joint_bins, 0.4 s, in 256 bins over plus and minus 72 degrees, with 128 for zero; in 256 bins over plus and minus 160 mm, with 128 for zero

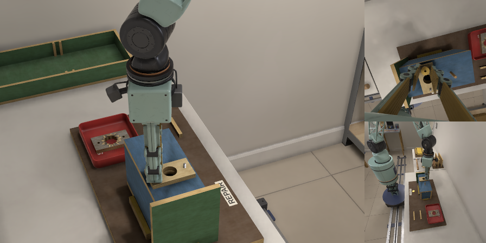R joints 37 30 121 0 30 165, 537 -377 206, 0 0 -100, -37 -93 0, 33. Torso joints 163. Camera 834 547 1094, -29 -73 -62, -93 37 0

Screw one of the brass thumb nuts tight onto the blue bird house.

128 128 128 128 128 110 51 128
